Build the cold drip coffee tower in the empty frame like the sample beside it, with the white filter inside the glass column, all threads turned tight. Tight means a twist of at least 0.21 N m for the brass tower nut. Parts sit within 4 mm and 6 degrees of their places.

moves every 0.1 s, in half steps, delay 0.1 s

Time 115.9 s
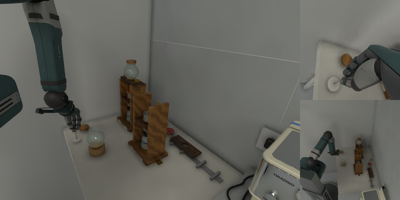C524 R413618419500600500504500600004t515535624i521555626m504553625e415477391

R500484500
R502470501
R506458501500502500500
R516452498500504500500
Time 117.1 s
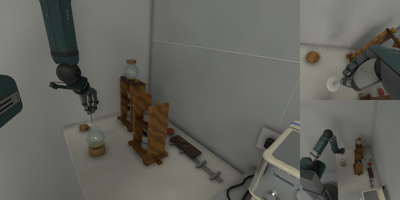C524 R440588417500600501529500596003t515535625i521554626m504552626e432447373

R599444465498524499500
R599446461498526499500
R599448459500526500500
R599448459498526499500
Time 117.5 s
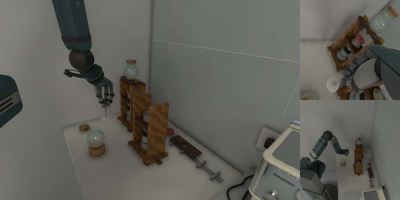C524 R459576410500600500546501589003t515535624i521553626m504552626e440437361

R602450462498526499500
R604454468498524499500
R601462479500522500500
R598474491500518500500
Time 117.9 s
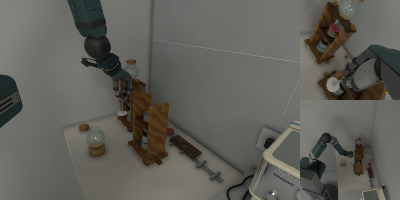C524 R477567404499600499560501580003t515535624i521553626m504552626e444432352

R592488504501514498500
R584502513501512498500
R565508516
R545508511501504498500
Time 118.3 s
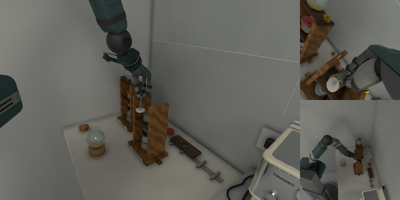C524 R497564405499600500569501572003t515535624i521553626m504552626e451435350

R523504503
R509502500500502500500
hold
R500500500
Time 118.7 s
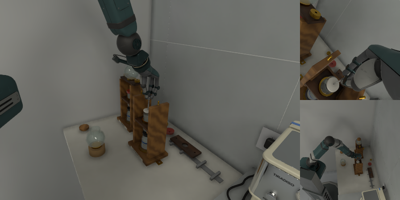C524 R502565406500600500570501571003t515535624i521553626m504552626e453437351

hold
R503504503
R504510506t502512497m500495497
R504522506
